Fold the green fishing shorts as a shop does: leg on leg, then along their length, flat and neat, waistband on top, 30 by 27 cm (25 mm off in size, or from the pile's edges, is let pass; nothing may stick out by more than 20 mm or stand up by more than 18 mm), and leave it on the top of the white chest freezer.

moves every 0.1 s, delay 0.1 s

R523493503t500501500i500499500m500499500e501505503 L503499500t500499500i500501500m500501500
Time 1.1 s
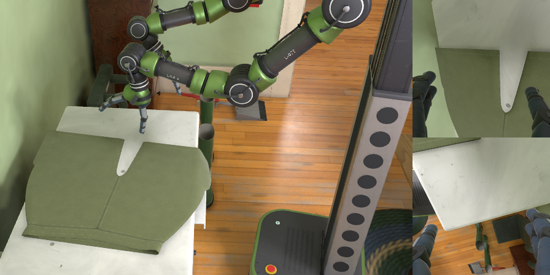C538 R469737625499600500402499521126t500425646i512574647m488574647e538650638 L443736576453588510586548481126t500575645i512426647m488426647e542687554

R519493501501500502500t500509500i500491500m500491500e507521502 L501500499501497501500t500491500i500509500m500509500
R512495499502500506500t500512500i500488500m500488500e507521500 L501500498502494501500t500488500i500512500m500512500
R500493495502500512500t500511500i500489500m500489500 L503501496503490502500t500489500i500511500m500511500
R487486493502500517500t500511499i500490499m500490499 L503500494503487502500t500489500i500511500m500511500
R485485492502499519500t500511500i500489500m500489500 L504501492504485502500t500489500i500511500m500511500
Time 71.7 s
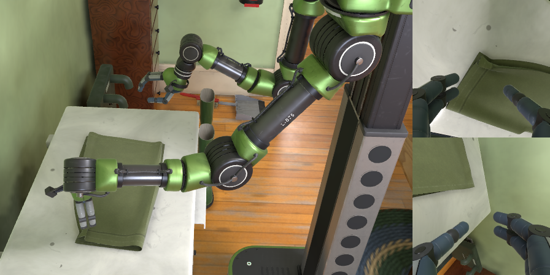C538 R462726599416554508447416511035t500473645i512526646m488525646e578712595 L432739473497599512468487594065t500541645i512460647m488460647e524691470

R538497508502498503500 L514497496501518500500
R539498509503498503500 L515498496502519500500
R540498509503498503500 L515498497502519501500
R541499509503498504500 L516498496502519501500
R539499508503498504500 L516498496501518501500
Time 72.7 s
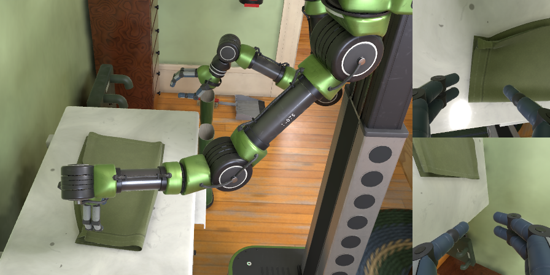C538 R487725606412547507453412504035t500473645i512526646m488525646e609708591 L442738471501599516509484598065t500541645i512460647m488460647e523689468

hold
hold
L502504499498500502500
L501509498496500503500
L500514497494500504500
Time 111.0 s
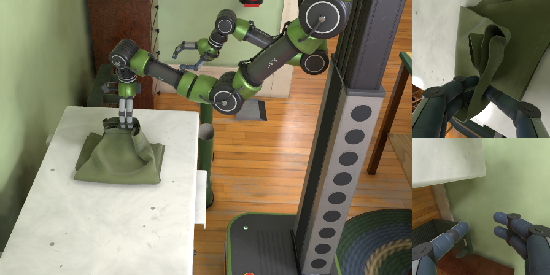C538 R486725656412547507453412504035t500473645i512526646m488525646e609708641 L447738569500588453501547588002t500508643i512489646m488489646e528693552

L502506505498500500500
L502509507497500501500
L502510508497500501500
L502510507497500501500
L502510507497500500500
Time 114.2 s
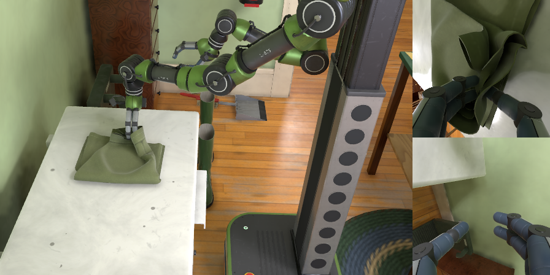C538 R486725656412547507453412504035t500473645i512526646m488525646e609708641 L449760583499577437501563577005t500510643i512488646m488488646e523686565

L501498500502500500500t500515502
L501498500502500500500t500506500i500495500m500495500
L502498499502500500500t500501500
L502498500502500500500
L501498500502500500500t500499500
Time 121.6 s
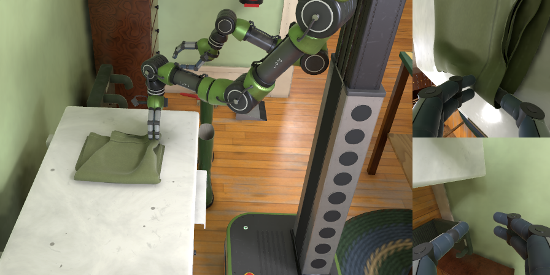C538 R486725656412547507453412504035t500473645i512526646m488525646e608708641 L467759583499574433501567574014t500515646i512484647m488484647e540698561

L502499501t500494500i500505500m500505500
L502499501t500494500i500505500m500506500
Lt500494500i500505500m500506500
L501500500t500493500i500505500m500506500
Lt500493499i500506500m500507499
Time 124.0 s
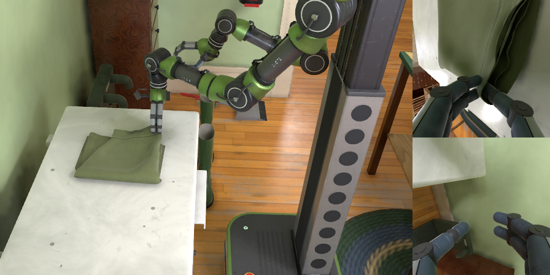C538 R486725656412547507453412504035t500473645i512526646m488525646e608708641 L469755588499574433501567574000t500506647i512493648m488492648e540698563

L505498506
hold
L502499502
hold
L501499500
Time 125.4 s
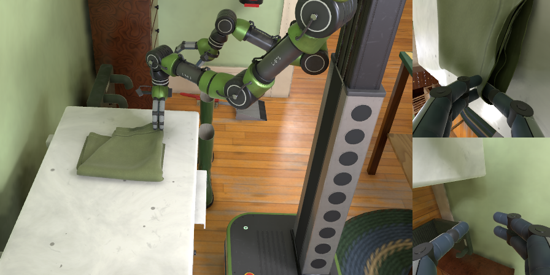C538 R486725656412547507453412504035t500473645i512526646m488525646e608708641 L470754592499574433501567574000t500506647i512493648m488492648e540697565

L503500506
L502500506
L502500507
L502500507
L503500506
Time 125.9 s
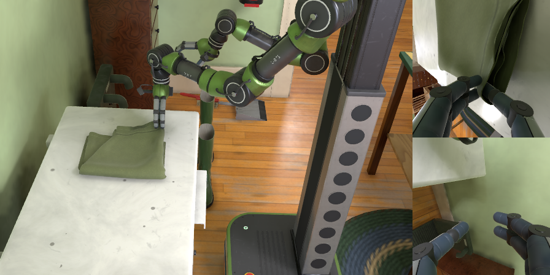C538 R486725656412547507453412504035t500473645i512526646m488525646e608708641 L471755595500574433501567574000t500506647i512493648m488492648e540696567

L503501506
L503502505
L502503506
L502504505
L502505505
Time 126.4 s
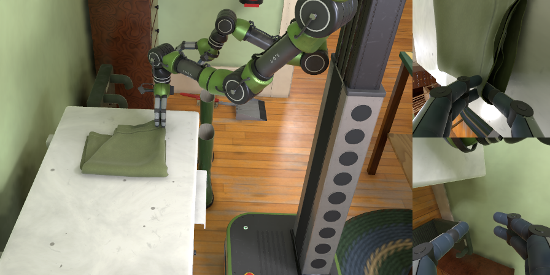C538 R486725656412547507453412504035t500473645i512526646m488525646e608708641 L472756598500574433501567574000t500506647i512493648m488492648e539695568

L502505505
L502505505
L502503504
L502502501501500500500
hold
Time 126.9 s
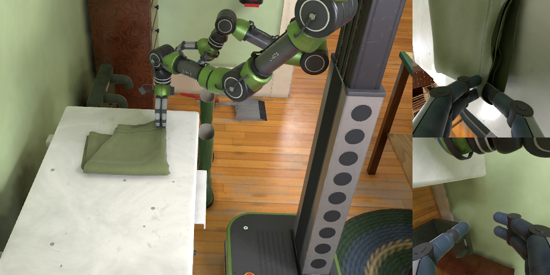C538 R486725656412547507453412504035t500473645i512526646m488525646e608708641 L472758600500574433501567574000t500506647i512493648m488492648e538694570

hold
hold
L501501500
L501503501
L501504501
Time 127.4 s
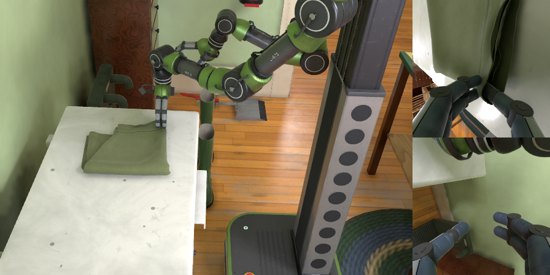C538 R486725656412547507453412504035t500473645i512526646m488525646e608708641 L472759600500575433501567575000t500506647i512493648m488492648e539694570

L501504501
L501504501
L501504501
L501503500
hold
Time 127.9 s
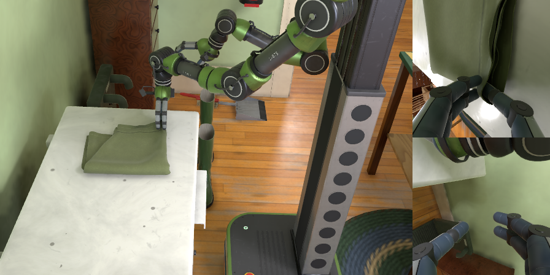C538 R486725656412547507453412504035t500473645i512526646m488525646e608708641 L472761601500574433501567574000t500506647i512493648m488492648e538693570

hold
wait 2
Lt500489493i500507495m500508495
Lt500507497i500493498m500494498
Lt500517499i500484499m500484499
Lt500521500i500482500m500482500
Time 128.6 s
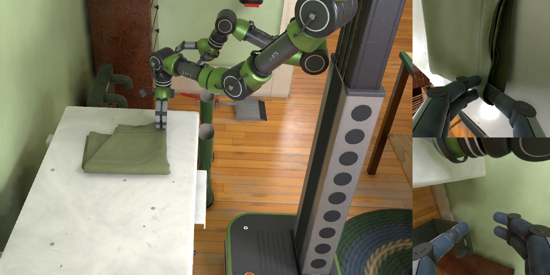C538 R486725656412547507453412504035t500473645i512526646m488525646e608708641 L472761601500575433501567575001t500508645i512490646m488490646e538693570

Lt500517500m500485500
Lt500508500i500494500m500494500
Lt500501500
Lt500499500
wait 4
L501499500
L501499501
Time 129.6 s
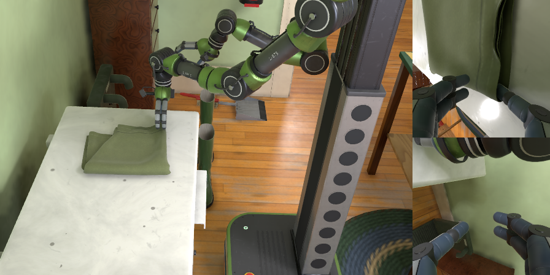C538 R486725656412547507453412504035t500473645i512526646m488525646e608708641 L472761601500575433501567575034t500526645i512475647m488475647e538693570

L501499502
L501500503
L501500504
L501499504
L501499505
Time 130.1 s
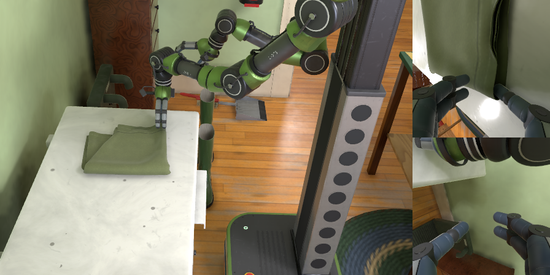C538 R486725656412547507453412504035t500473645i512526646m488525646e608708641 L472761602500574433501567574034t500526645i512475647m488475647e537692571

L501499505
L501499506
L501499508
L501499510
L501499512
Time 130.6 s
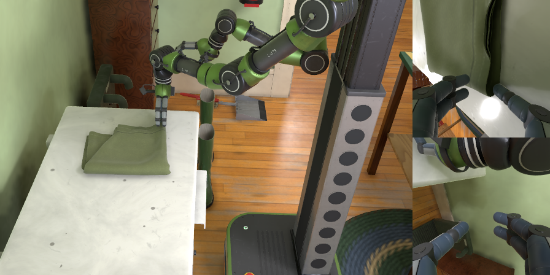C538 R486725656412547507453412504035t500473645i512526646m488525646e608708641 L472761605500574433501567574034t500526645i512475647m488475647e536691573

L501499512
L501499512
L501499511
L502499510
L501497508
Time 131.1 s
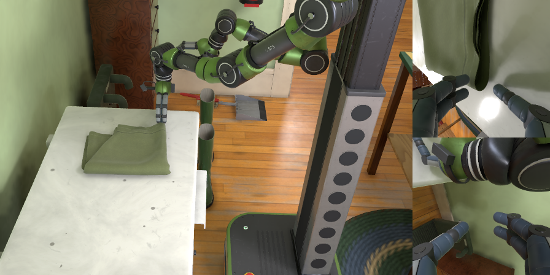C538 R486725656412547507453412504035t500473645i512526646m488525646e608708641 L472761611500574433501567574034t500526645i512475647m488475647e534687578

L501496507
L501492506
L501487505
L501482504
L501479504
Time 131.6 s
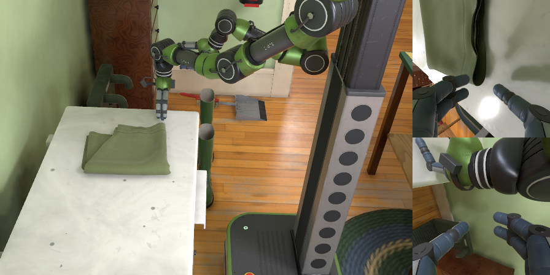C538 R486725656412547507453412504035t500473645i512526646m488525646e608708641 L472758614499575433501567575034t500526645i512475647m488475647e533684580

L501476503
L501473503
L501471502
L501471501
L501479500
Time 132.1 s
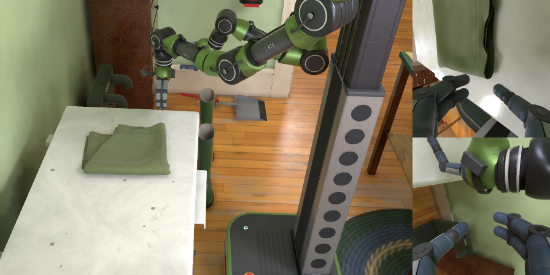C538 R486725656412547507453412504035t500473645i512526646m488525646e608708641 L472748616499575434501566575034t500526645i512475647m488475647e534685580

hold
L501496499
hold
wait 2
R501499499500497499500t500499500m500501500 L504496491500505500500t500509500i500492500m500492500
R500499499500494498500 L508494483499510500500t500513500i500487500m500487500
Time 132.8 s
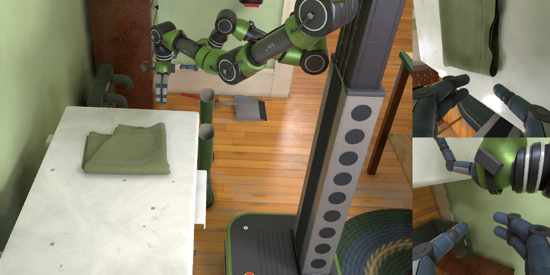C538 R486725656412547507453412504035t500473645i512526646m488525646e608708641 L472744616500575433501567575034t500526645i512475647m488475647e534685580

R500499500500492498500 L511493477499514501500
R500499500500492498500 L511492476499515501500m500493500
R500499500500492497500 L511493476499515500500
R499499500500492497500 L510493476499515500500
R499499500500492497500 L510495476499515500500
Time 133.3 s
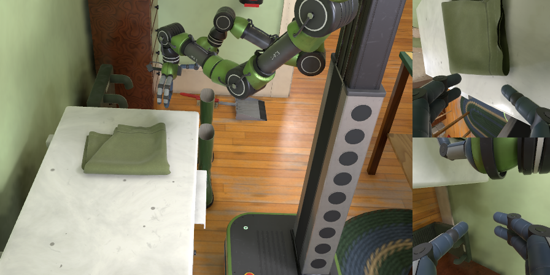C538 R486725656413550498450413499037t500472645i512526646m488526646e605709640 L475741608487574434514567573059t500539645i512462646m488463647e542695572

R499499500500492497500 L509495477499515500500
R499498499501492497500 L509496477499515500500
R499498500501491497500 L509496477499515500500
R499499498501487497500 L509497477499515500500
R498500498502484497500 L508498478499515500500
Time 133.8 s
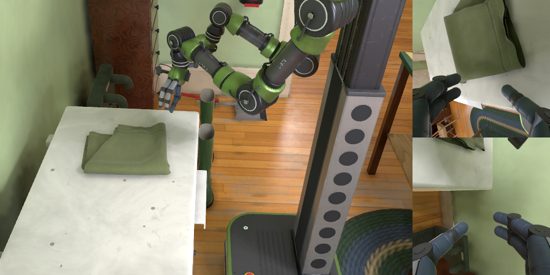C538 R485725656417554488447416492037t500472645i512526646m488526646e600710640 L479739599472574438530568567060t500539645i512462646m488462647e551702563

R496502495502481497500 L508499479499515500500
R495503493503480497500 L507499479499515501500
R494504490503480497500 L507500479499516501500
R494505487503480497500 L507501478499516501500
R493506485503480497500 L507503477500516500500
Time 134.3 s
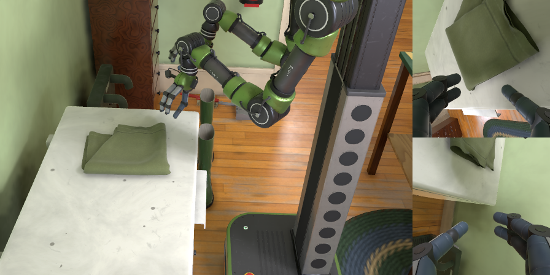C538 R483726653425558469448419475037t500472645i512526646m488526646e592712641 L482739590458573446544568558060t500539645i512462646m488462647e559707554

R493506483503479497500 L507504477500516500500
R492508481503479497500 L506505476500516501500
R492509480502480497500 L506507476499517501500
R491510478502480497500 L506508476499516501500
R491510478503480497500 L506509477499516501500
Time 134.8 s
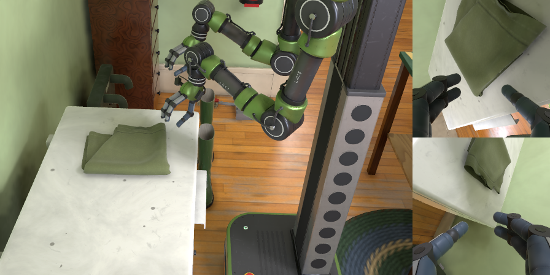C538 R480729646440563450455422456037t500472645i512526646m488526646e583712644 L484741581446572458556569545060t500539645i512462646m488462647e569711544

R490510477503479498500 L506509477500516501500
R490511477503480498500 L505510477500517501500
R491512477503480497500 L505510478500517501500
R492512477503480497500 L505511480499517501500
R492512478503480497500 L504510482499516501500
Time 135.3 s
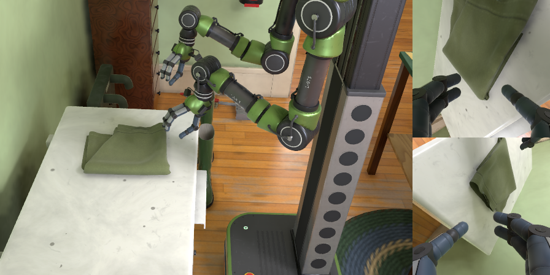C538 R476734636460567438467426441037t500472645i512526646m488526646e574712646 L486745572436572472565570530060t500539645i512462646m488462647e580712535

R492512479503480497500 L504510483499516501500
R493512481503480497500 L503509485500516501500
R494512482502480497500 L503509487500517501500
R495513482502484498500 L502508491500517501500
R496514483502489499500 L502507493499515500500
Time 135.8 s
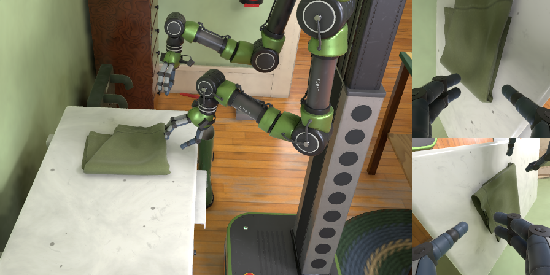C538 R474740627483571432483430431037t500472645i512526646m488526646e563710646 L487749565430571489570571513060t500539645i512462646m488462647e589712530

R497515484502492500500 L502505496499511500500
R498516484501493500500 L502504498
R498517484501493500500 L501504500
R498518485501493500500 L501503500
R498519485501494500500 L500503500
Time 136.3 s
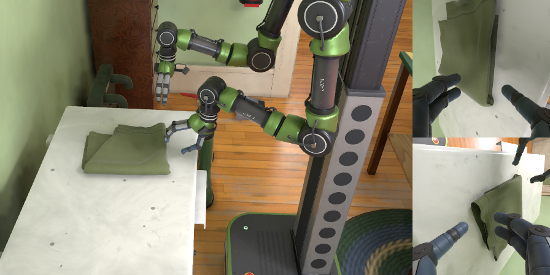C538 R472747619494573432493431428037t500472645i512526646m488526646e560710645 L488752564429571498571571501060t500539645i512462646m488462647e593711529

R499520485501494500500 L501503500
R499520485501494501500 L501503500
R500520486501494501500 L501502500
R500514491501495500500
R501507495
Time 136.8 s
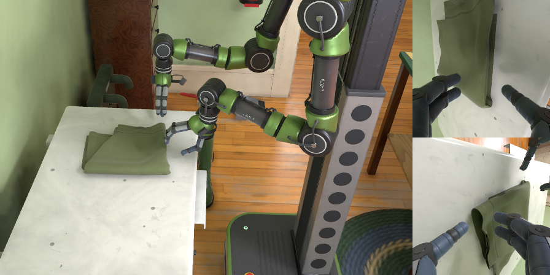C538 R472756613500574432500432426037t500472645i512526646m488526646e558709643 L488754564429571498571571501060t500539645i512462646m488462647e593711529

L501500500
hold
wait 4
L501499501
hold
hold
